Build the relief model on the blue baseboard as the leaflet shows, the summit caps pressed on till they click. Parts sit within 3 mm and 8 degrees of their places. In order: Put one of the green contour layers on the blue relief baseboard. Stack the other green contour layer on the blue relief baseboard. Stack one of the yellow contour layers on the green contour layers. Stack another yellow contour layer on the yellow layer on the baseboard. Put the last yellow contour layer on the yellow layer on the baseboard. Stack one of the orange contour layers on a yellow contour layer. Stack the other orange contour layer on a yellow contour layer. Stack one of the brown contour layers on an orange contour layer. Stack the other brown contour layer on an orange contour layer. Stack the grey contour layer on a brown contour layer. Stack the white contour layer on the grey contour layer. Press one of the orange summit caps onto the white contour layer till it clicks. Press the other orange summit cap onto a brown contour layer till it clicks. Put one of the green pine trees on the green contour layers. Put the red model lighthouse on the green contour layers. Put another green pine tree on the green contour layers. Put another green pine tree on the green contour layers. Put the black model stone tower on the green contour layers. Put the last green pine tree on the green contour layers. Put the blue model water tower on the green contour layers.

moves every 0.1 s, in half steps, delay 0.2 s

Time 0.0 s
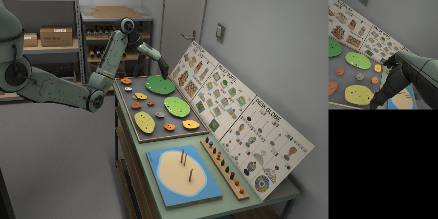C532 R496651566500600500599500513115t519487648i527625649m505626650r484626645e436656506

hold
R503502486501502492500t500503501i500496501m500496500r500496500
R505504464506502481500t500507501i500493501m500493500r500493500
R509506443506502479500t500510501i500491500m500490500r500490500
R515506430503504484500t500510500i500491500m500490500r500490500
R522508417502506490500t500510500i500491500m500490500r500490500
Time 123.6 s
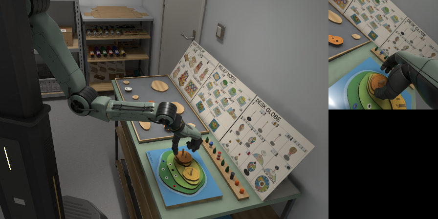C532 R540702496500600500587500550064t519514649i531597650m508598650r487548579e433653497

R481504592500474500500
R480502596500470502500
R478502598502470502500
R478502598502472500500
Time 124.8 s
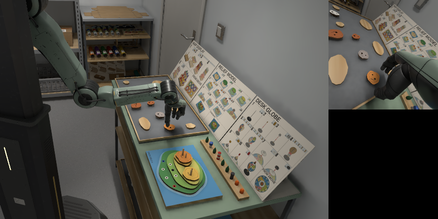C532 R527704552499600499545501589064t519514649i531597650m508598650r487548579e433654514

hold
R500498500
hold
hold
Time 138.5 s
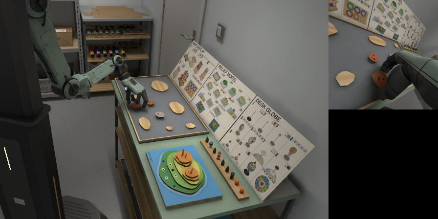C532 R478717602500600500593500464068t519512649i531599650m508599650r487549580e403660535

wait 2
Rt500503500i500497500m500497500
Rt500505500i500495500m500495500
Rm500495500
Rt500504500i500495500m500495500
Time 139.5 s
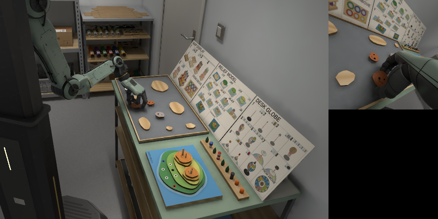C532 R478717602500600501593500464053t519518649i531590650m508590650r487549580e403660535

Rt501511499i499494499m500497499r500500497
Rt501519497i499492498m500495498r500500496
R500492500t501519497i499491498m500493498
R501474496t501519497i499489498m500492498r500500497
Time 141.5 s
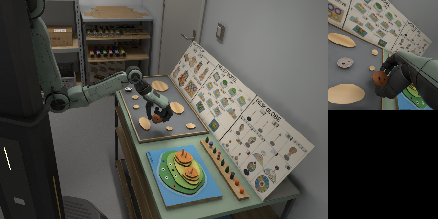C532 R512699540499600501600501501050t519520649i531589650m508589649r487551568e402664513

R549482412498486500500
R550482410500486498500
R550484410500484500500
R547484411498484500500
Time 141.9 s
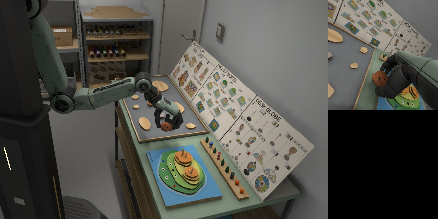C532 R523695520500600501599500513050t519520649i531589650m508589649r487551568e412662509

R547482413498486500500
R546484415500486500500
R543488423500488500500
R535494433498490498500
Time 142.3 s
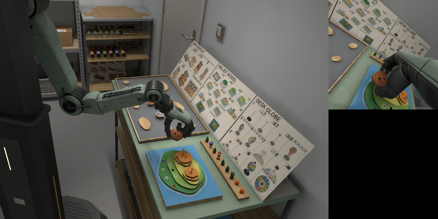C532 R534691501499600501597501525050t519520649i531589650m508589649r487551568e425657502

R526506450498492498500
R516520470
R507522485
hold
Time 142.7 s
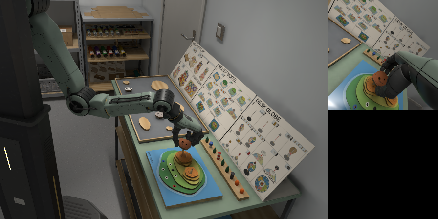C532 R540693489499600500595501531050t519520649i531589650m508589649r487551568e432654497

R500502500
hold
hold
hold
hold
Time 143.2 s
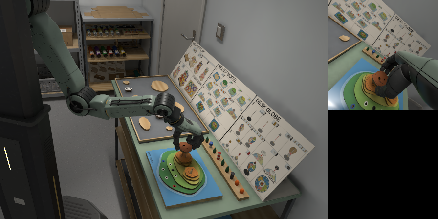C532 R541695488500600500595500530050t519520649i531589650m508589649r487551568e432654497

hold
R502502500
R502504500502498500500
R502508500
R500512498
R500514500
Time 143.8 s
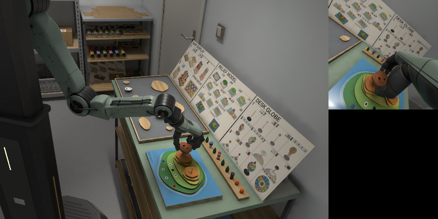C532 R541696489500600501595500531050t519520649i531589650m508589649r487551568e432654496

R500514500
R498518500
R500520500
R500520500t503519497m499492498
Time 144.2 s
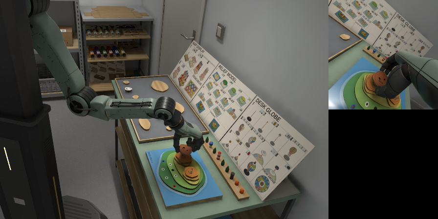C532 R541699488499600501595500531050t519520649i531589650m508589649r487551568e432654496

R500518500
R500516500
R500512500
R500512502
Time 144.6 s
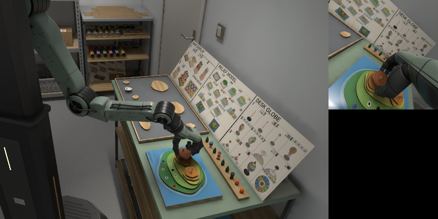C532 R541703488499600501595500531050t520520649i531589650m508589649r487551568e432654497

R500510502
R500504500
hold
R500500500
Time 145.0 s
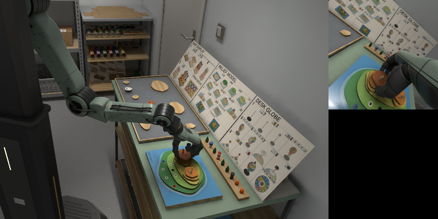C532 R541705488499600501595500531050t520520649i531589650m508589649r487551568e431654497

hold
Rt501514498i499492499m500494499
Rt500505500i500497500m500498500
Rt500499500i500501500m500501500
hold
Ri500501500m500501500
Rt500499500i500501500m500501500
Rt500497500i500503500m500503500
Rm500503500
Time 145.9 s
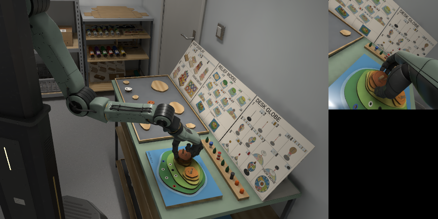C532 R541705488500600501595500531054t520517649i531591650m508591649r487551568e431654497

Rt500499500i500503500m500503500r500499502
Rt500501500m500502500r500499506
Rr500497508
Rr500498508
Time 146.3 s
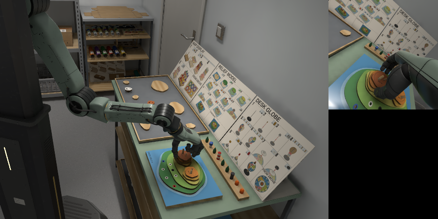C532 R541705488500600501595500531060t520516649i531595650m508594649r487550570e431654497

Rr500499505
Rm501501500r500500503
R500496502
R496482509r500500501
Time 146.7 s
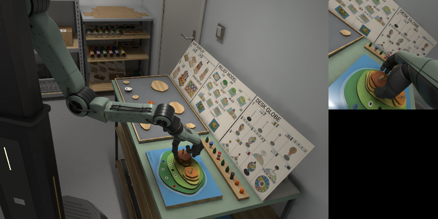C532 R541705488500600501595500531059t520516649i531595650m508595649r487548578e431654497

R492470523500502500500
R483478546500508500500
R477492567500512502500
R472500584500514502500
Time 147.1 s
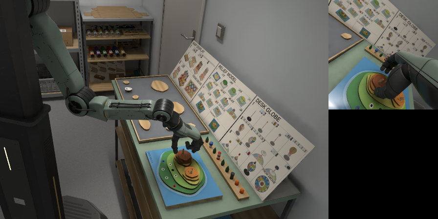C532 R539701494500600501596500529060t520516649i531595650m509595649r487548579e429656499

R468502594500514500500
R465504597500514500500
R465502597500516500500
R467502600500516500500
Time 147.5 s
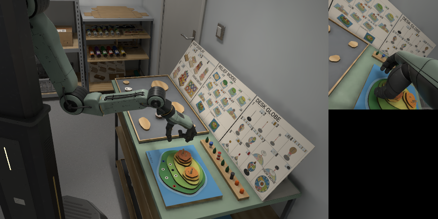C532 R532701514499600500598500518060t520516649i531595650m509595649r487548579e419660507

R467504600500516500500
R467504600500514500500
R467504600502514500500
R465504599502516500500
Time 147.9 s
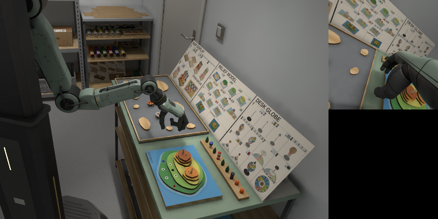C532 R525702536500600500600500505060t520516649i531595650m509595649r487548579e412662514

R467502600500516500500
R467502600500516502500
R467502600502514502500
R467504598502514500500
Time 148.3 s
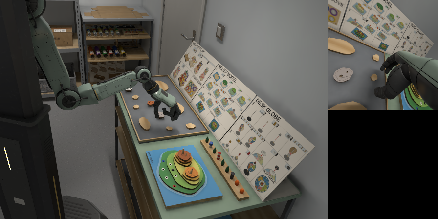C532 R517702559500600500600500492060t520516649i531595650m509595649r487548579e410662520

R467504598500516500500
R467502600500516500500
R465502599502514502500
R467502598502514502500
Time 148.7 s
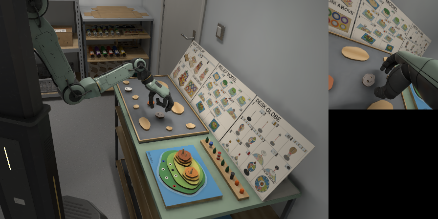C532 R509703581500600500598500480060t520516649i531595650m509595649r487548579e413660529

R470502594500514500500
R472502586500514500500
R474500574500512500500
R479500559502508500500
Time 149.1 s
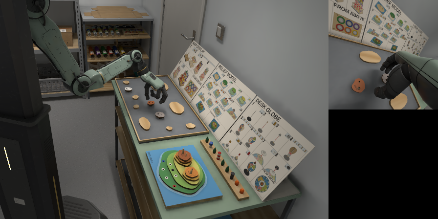C532 R502704602500600500595500469060t520516649i531595650m509595649r487548579e416655542

R485500546502506502500
R493500525
hold
hold
